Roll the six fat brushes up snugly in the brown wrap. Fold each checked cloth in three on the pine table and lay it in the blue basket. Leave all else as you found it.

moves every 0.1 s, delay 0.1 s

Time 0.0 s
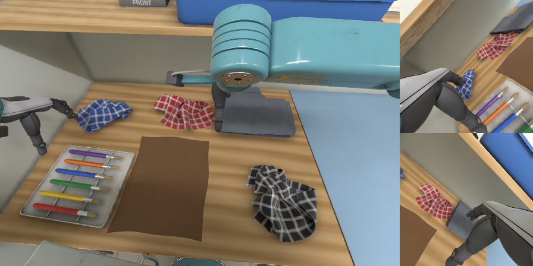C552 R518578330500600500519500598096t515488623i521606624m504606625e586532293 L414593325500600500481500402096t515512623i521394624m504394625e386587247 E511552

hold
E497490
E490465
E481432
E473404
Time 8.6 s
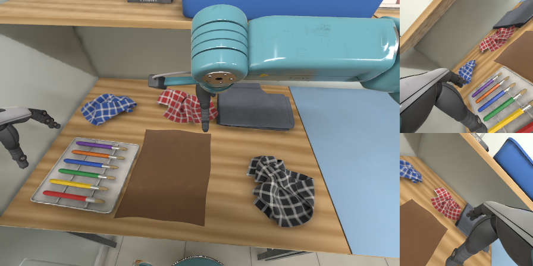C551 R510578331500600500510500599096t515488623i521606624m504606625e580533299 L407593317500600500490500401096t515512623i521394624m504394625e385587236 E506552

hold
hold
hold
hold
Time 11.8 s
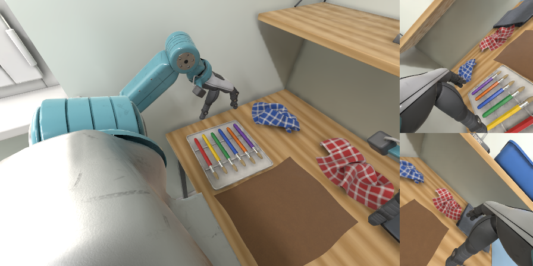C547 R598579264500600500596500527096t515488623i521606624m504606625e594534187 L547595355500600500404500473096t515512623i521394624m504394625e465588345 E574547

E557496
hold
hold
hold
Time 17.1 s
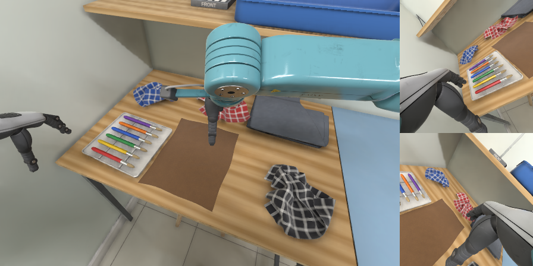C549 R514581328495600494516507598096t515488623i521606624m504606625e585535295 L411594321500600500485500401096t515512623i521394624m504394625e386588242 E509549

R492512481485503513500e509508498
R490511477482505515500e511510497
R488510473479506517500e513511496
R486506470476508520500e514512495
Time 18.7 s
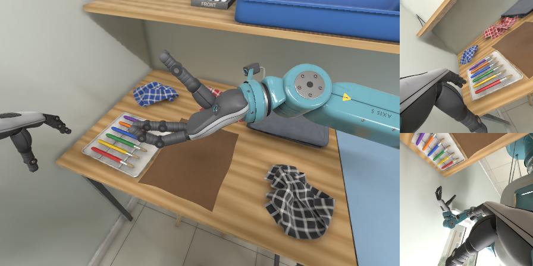C549 R491540317423450538437559449096t515488623i521606624m504606625e609557282 L411594321500600500485500401096t515512623i521394624m504394625e386588242 E509549

R532500553439527525500
R537515550440526524500
R540529543441525524500
R541541534443525523500
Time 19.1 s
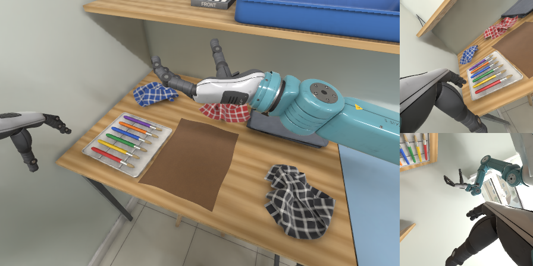C549 R505544338457483589411492456096t515488623i521606624m504606625e613563276 L411594321500600500485500401096t515512623i521394624m504394625e386588242 E509549

R540550524445525521500
R538554512448525519500
R536556502452524517500e507508489
R534555493455524515500e507506490
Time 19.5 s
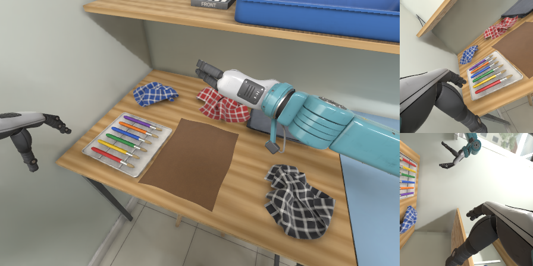C549 R525571346488556582417449522096t515488623i521606624m504606625e616568271 L411594321500600500485500401096t515512623i521394624m504394625e386588242 E509549

R530552485459524513500e505506491
R527547479463522510500
R524541475467520507500
R522536474470519505500
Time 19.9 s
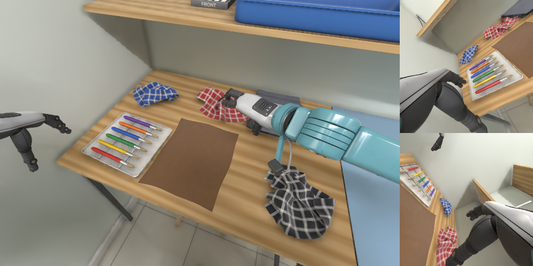C549 R537593336497591542440465572096t515488623i521606624m504606625e618570267 L411594321500600500485500401096t515512623i521394624m504394625e386588242 E509549

R518530474474517503500
R515524476479515502500
R513519478483513501500
R511514482486510500500
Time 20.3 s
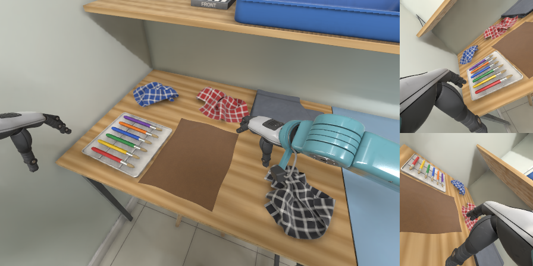C549 R544605324499599511460490591096t515488623i521606624m504606625e619572265 L411594321500600500485500401096t515512623i521394624m504394625e386588242 E509549

R507510486490507500500
R504506491494504500500
R502503496497502500500
hold
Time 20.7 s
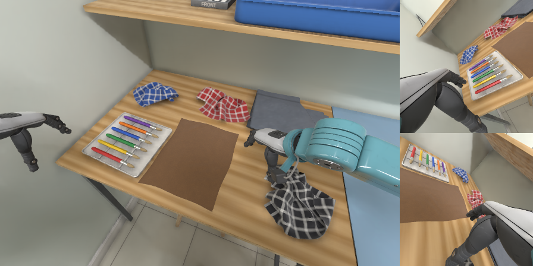C549 R546608319500600500467499594096t515488623i521606624m504606625e620572264 L411594321500600500485500401096t515512623i521394624m504394625e386588242 E509549

hold
hold
L501502501500501500500t500495501i500505501m500506500
L503504503t500489501i500511501m500511500
L505507505500502500500t500489501i500512501m500512500
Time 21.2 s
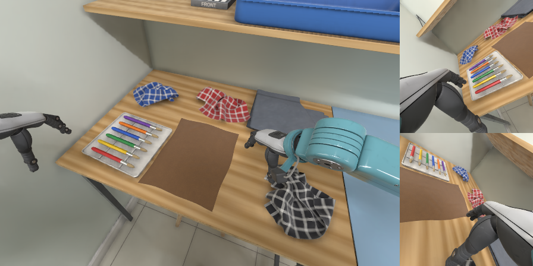C549 R546608320500600500467500594096t515488623i521606624m504606625e620572264 L411595321500600500484500401096t515509624i521398625m504397625e386588242 E509549

L506509507500504500500t500487500i500512500m500512500
L507511509500505500500t500488500i500511500m500512500
L508512510500505500500t500488500i500511500m500512500
L509512511500505500500t500487500i500511500m500512500
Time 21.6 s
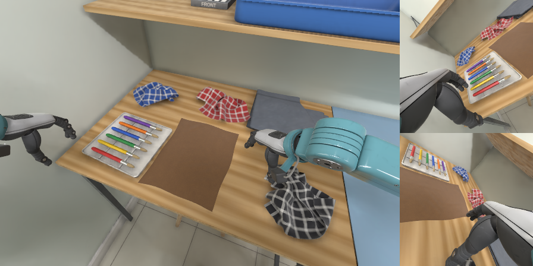C549 R546608320500600500467500594096t515488623i521606624m504606625e620572264 L414600325500600499478499403061t515491624i521416626m504415625e386588244 E509549

L509513510501505500500t500489500i500511500m500512500
L509513510501505500500t500490500i500512500m500512500
L509513510500505500500t500491500i500511500m500511500
L509513511500505500500t500492500i500506500m500505500
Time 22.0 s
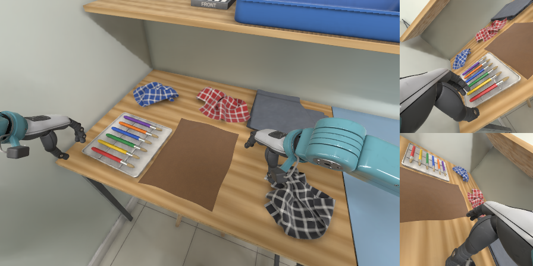C549 R546608320500600500467500594096t515488623i521606624m504606625e620572264 L418605329500600500470500404034t515479625i521430626m504430625e387588247 E509549

L509513511500505500500t500497500i500503500m500503500
L509513510500505500500t500501500i500502500
L509513510501504500500t500496499i500505499m500503499
L509513509501504500500t500498500i500501500m500501500
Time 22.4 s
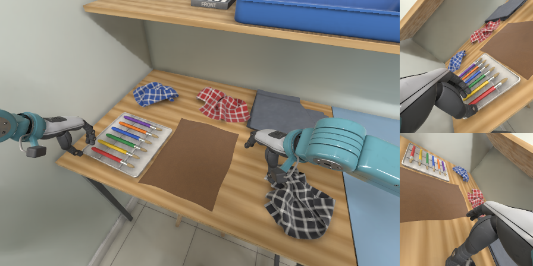C549 R546608320500600500467500594096t515488623i521606624m504606625e620572264 L422610333500600499464499407028t515476625i521433626m504433625e388589250 E509549

L508514509500504500500t500498500i500499500
L506515508500504500500
L506515508
L505516507500502500500
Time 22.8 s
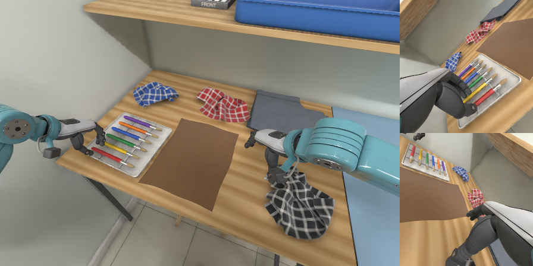C549 R546608320500600500467500594096t515488623i521606624m504606625e620572264 L425617337500600500459500409025t515473624i521433626m504433625e390591252 E509549

L504516508
L503515506
L503513504
L501510503
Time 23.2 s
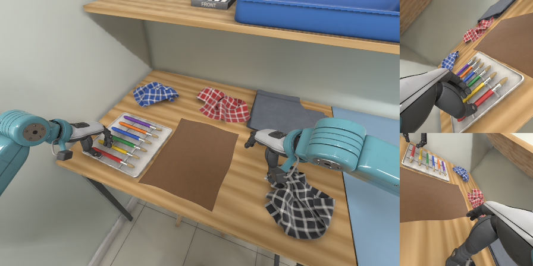C549 R546608320500600500467500594096t515488623i521606624m504606625e620572264 L426623340500600500458499409025t515473624i521433626m504433625e392593254 E509549

L501507503
hold
L500501500
hold
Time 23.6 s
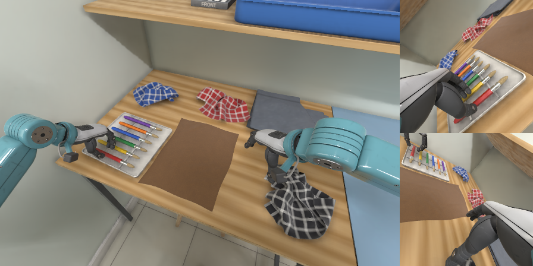C549 R546608320500600500467500594096t515488623i521606624m504606625e620572264 L427625341500600500458500409025t515473624i521433626m504433625e393594254 E509549

hold
hold
L500502500
L500504500
L500506500
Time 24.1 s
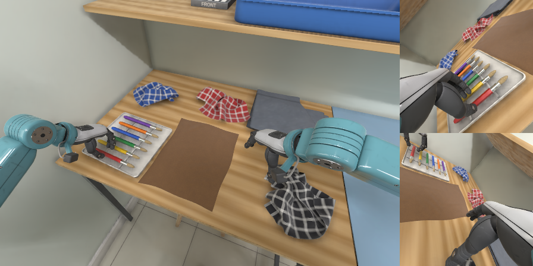C549 R546608320500600500467500594096t515488623i521606624m504606625e620572264 L427626341500600500458500409025t515473624i521433626m504433625e393594253 E509549

L500506501500501499500
L500506501
L500506500
L500506500
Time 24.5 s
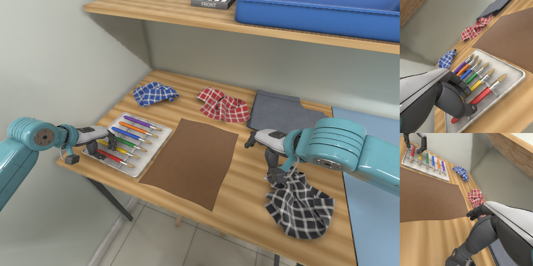C549 R546608320500600500467500594096t515488623i521606624m504606625e620572264 L427628341501600500457500410025t515473624i521433626m504433625e393594253 E509549

L500506500
L500506500
L500506500
L500505500
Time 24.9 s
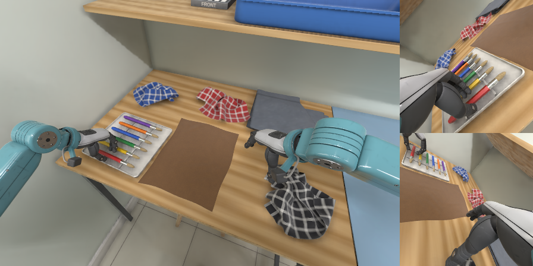C549 R546608320500600500467500594096t515488623i521606624m504606625e620572264 L427631341501600500457500410025t515473624i521433626m504433625e394595253 E509549

L500505500
L500505500
hold
Lm500498501
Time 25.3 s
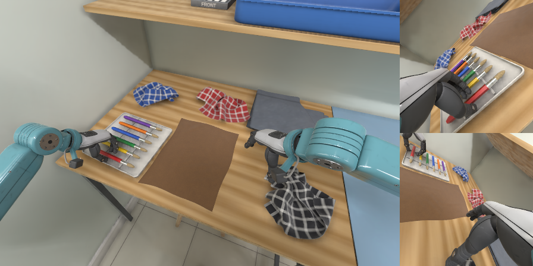C549 R546608320500600500467500594096t515488623i521606624m504606625e619572264 L427632341501600501457501410025t515473624i521433626m504435625e394595252 E509549

L500500500500500500500
Lm500497501
hold
hold
hold
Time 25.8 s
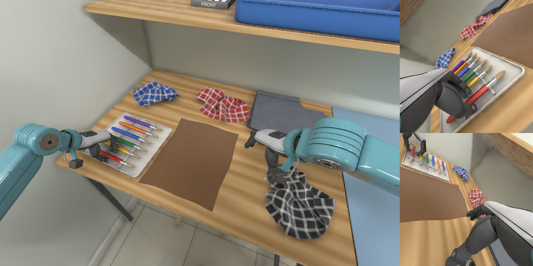C549 R546608320500600500467500594096t515488623i521606624m504606625e620572264 L427632341501600501457501410026t515474624i521433626m504433626e394595252 E509549

hold
Lt500496500i500504500m500504500
Lt500495500i500506500m500505500
Lt500495500m500506500
Lt500496500i500506500m500506500
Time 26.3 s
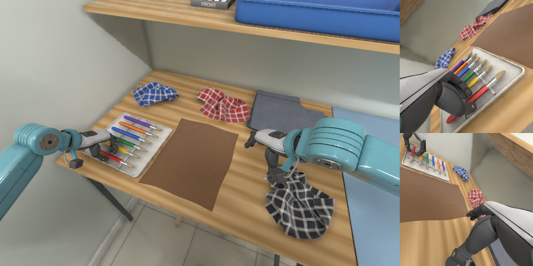C549 R546608320500600500467500594096t515488623i521606624m504606625e620572264 L427632341501600501457501410017t515469624i521438626m504437626e394595252 E509549

Lt500496500i500506500m500506500
Lt500496500m500505500
Lt500499499i500502499m500501499
Lt500494498i500504498m500501499
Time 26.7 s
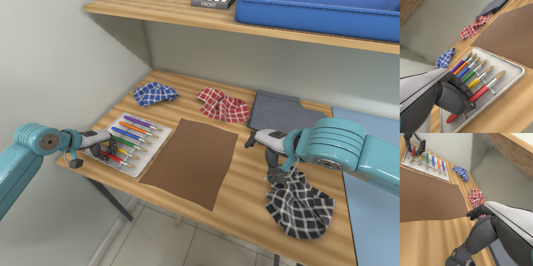C549 R546608320500600500467500594096t515488623i521606624m504606625e620572264 L427632341501600501457501410010t515467625i521442626m504442626e394595252 E509549

Lt500493497
Lt500493498i500504499m500502499
hold
hold
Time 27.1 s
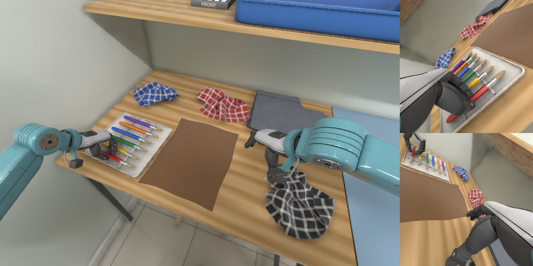C549 R546608320500600500467500594096t515488623i521606624m504606625e620572264 L427632341501600501457501409008t515465624i521443625m504442625e394595252 E509549

L500501500
L500500500
L501495500499500501500
L503489499
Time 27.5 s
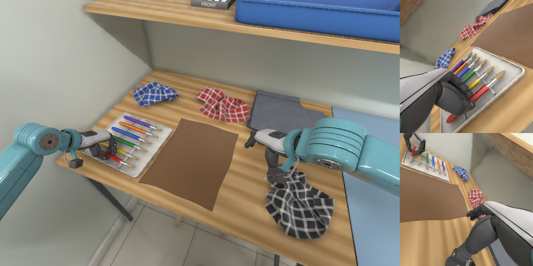C549 R546608320500600500467500594096t515488623i521606624m504606625e620572264 L427631341500600500457500409006t515464623i521444625m504443625e394595253 E509549

L506483498i499504499
L512480498t500498500m500501500
L521484498500499500500t500505502i500497501m500499501
L526491498i500498501
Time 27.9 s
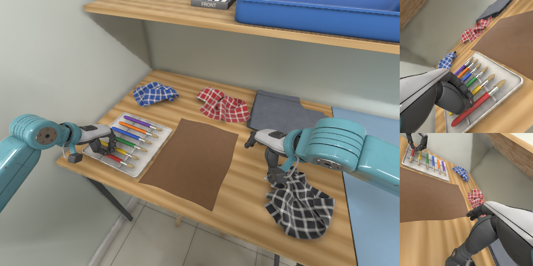C549 R546608320500600500467500594096t515488623i521606624m504606625e620572264 L432624340500600500458500409001t515461623i521447625m504444625e394595255 E509549

L518496498t500499500i500501500m500501500
L506499499t500499500i500499500m500501500
Lt500497500i500501500
Lt500494498i500503499m500502499
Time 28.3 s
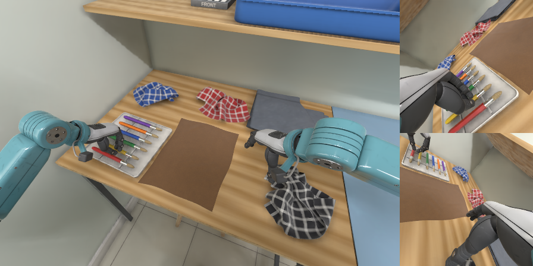C549 R546608320500600500467500594096t515488623i521606624m504606625e620572264 L437623340499600500458500409002t516462624i521446625m504444625e396596257 E509549

L499500500i500503499m500501499
L496502500501500500500t500501500i500497500m500497500
L491504500503500499500t500510502i500490501m500492501
L487506500504500498500t500512502i500489501m500490501
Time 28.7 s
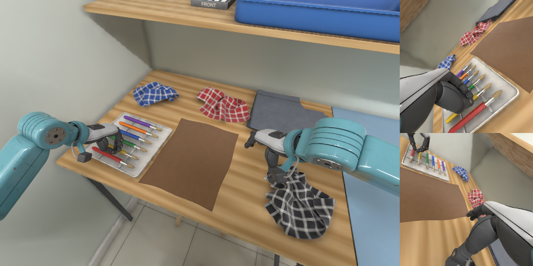C549 R546608320500600500467500594096t515488623i521606624m504606625e620572264 L434624340501600502458502409009t515464624i521441625m504440625e395595255 E509549

L484507500505500497500
L483508501505500497500m500497500
L484507501505500498500
L488505500504501499500
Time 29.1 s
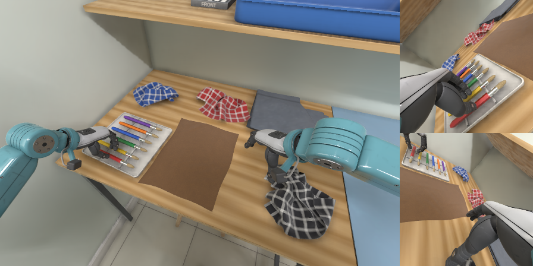C549 R546608320500600500467500594096t515488623i521606624m504606625e620572264 L428627340504600509458510410020t515471625i521436626m504435625e393595248 E509549

L493503500502500499500
L497502500
hold
hold
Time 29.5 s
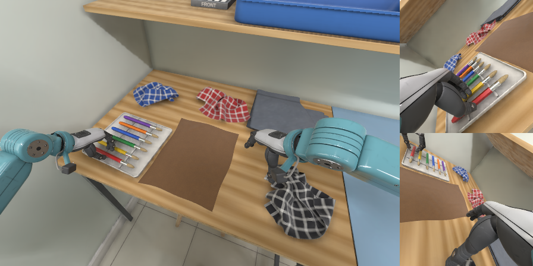C549 R546608320500600500467500594096t515488623i521606624m504606625e620572264 L426628340505599511459512410020t515471625i521436626m504435625e393595246 E509549

hold
L501501500
L501503500
L500505500
L500506500500501500500
L500506500
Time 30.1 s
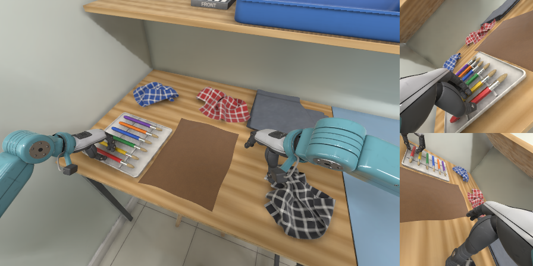C549 R546608320500600500467500594096t515488623i521606624m504606625e620572264 L427630340505599511458512410020t515471625i521436626m504435625e393595246 E509549

L500505500
L500506500
L501506500
L501505500
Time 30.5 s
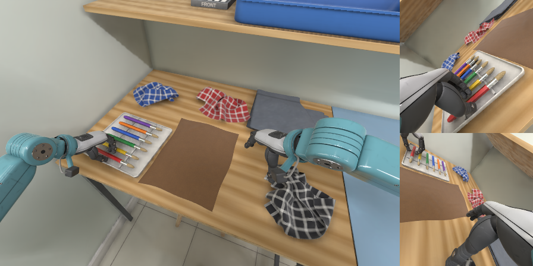C549 R546608320500600500467500594096t515488623i521606624m504606625e620572264 L427632340505599511458512410020t515471625i521436626m504435625e394596246 E509549

L500504500
L500503500
L500503500500500500500
hold
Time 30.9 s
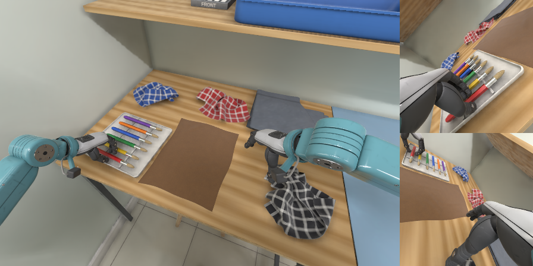C549 R546608320500600500467500594096t515488623i521606624m504606625e620572264 L427633341505599511458512410019t515470625i521436626m504437625e394596246 E509549

Lt500501500m500498501
Lt500498500i500502500m500499501
Lt500494500i500506500m500503501
Lt500495500m500504501
Lt500495500i500506500m500504501
Lt500500499i500501500m500505500
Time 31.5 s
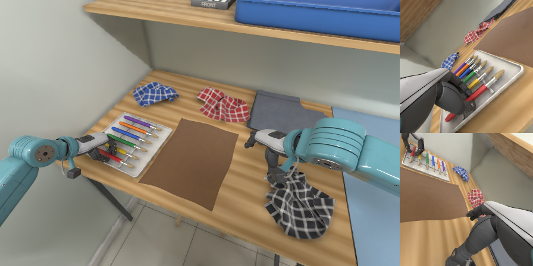C549 R546608320500600500467500594096t515488623i521606624m504606625e619572264 L427633341505599512458513410013t515467625i521440626m504439626e394596246 E509549

Lt500493498i500505498m500502499
Lt501485495i500510496m500503497
Lt502478493i499513495m500505497
Li499513495
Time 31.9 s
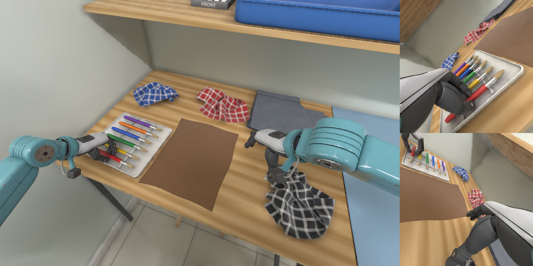C549 R546608320500600500467500594096t515488623i521606624m504606625e620572264 L427633341505599511458512410010t515466624i521441626m504440625e394596246 E509549

Lt502481493
hold
Lm500506497
hold
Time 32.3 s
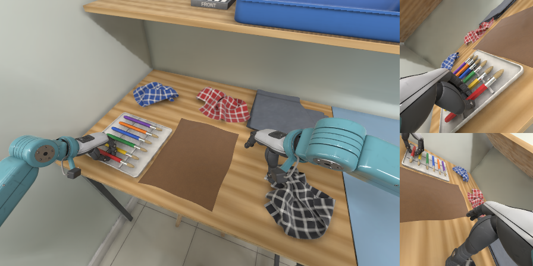C549 R546608320500600500467500594096t515488623i521606624m504606625e620572264 L427633341505599511458512410009t515464624i521441626m504440625e394596246 E509549

hold
hold
L500495500
L500489500
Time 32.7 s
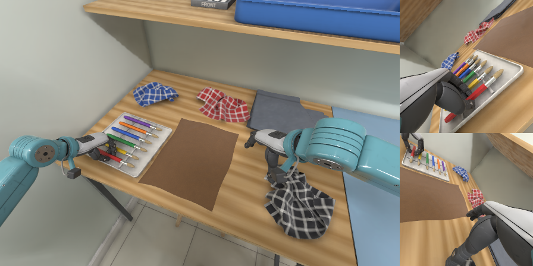C549 R546608320500600500467500594096t515488623i521606624m504606625e620572264 L427632340505599511458512410009t515464624i521441626m504441625e394596246 E509549

L503482500
L507479499499499501500
L517481499
L527487499498499500500
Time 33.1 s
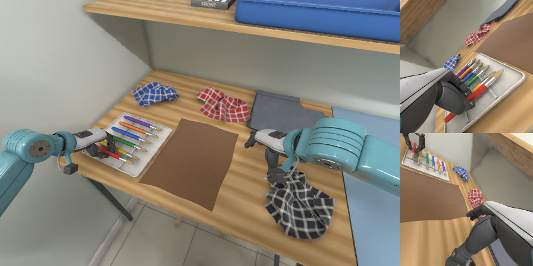C549 R546608320500600500467500594096t515488623i521606624m504606625e620572264 L430625340504599510459511410009t515464624i521441626m504441625e393595248 E509549

L535494498498499500500
L539498497498499501500
L540500497498499501500e522515515
L541500497498499500500e525515516
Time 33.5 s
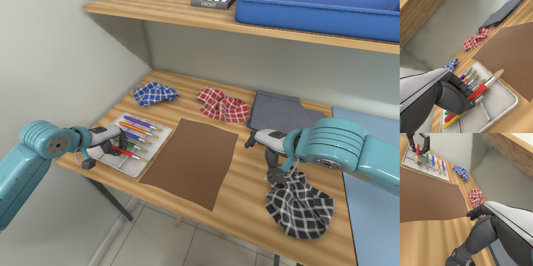C549 R546608320500600500467500594096t515488623i521606624m504606625e620572264 L446623339503600507460508409009t515464624i521441626m504441625e400600255 E509549

L541500497498499500500e526514516
L540500497498499501500
L540500497498499501500
L541499496498499501500
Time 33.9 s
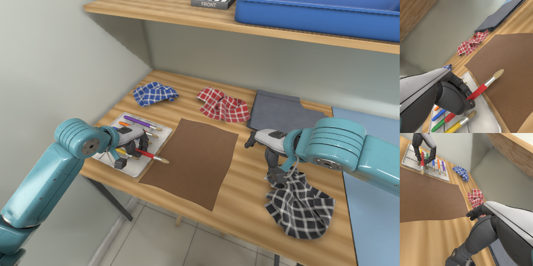C549 R546608320500600500467500594096t515488623i521606624m504606625e620572264 L463623337502600504461504408009t515464624i521441626m504441625e411605262 E509549

L541499496498499501500
L540500497498499500500
L539504496498499500500
L537507495498499501500
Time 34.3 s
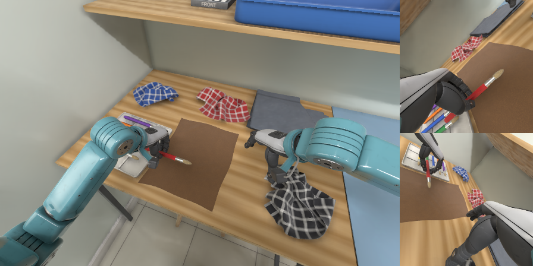C549 R546608320500600500467500594096t515488623i521606624m504606625e620572264 L480624336501600501463501407009t515464624i521441626m504441625e425609268 E509549

L532511494
L525514493
L517513494
L511510496
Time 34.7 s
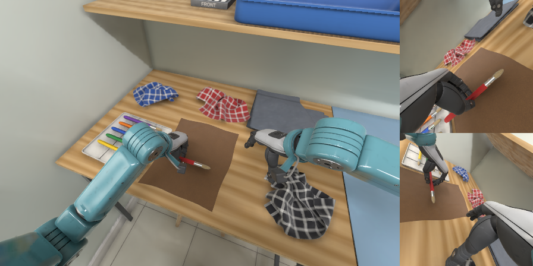C549 R546608320500600500467500594096t515488623i521606624m504606625e620572264 L492629333500600500464500407009t515464624i521441626m504441625e433611268 E509549

L506505498
L502502499
hold
hold
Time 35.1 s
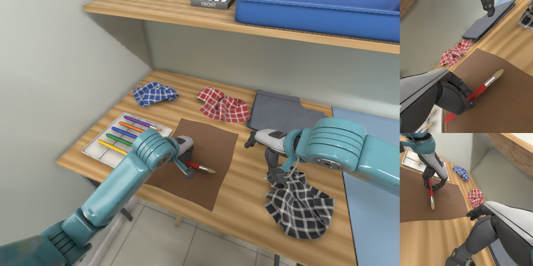C549 R546608320500600500467500594096t515488623i521606624m504606625e620572264 L493630333500600500463500407009t515464624i521441626m504441625e434611267 E509549

hold
L499501500
L499502500t501483494i499514495
L499504501
L499505501
L499506501
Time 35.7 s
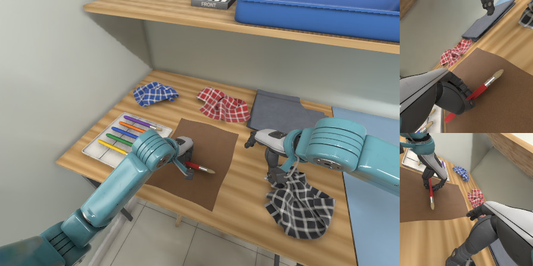C549 R546608320500600500467500594096t515488623i521606624m504606625e620572264 L493632333500600500463500407009t515464624i520441626m504441625e433611266 E509549

L499506500
L499505500
L499504500
L500504500
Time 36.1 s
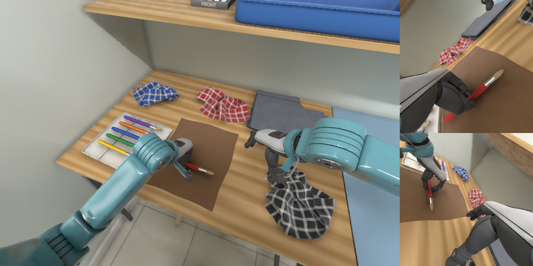C549 R546608320500600500467500594096t515488623i521606624m504606625e620572264 L492634333500600500463500407009t515464624i520441626m504441625e433611265 E509549

L500502500
hold
hold
Lt500491497i500507497m500503499
Lt500499500i500501500m500501500
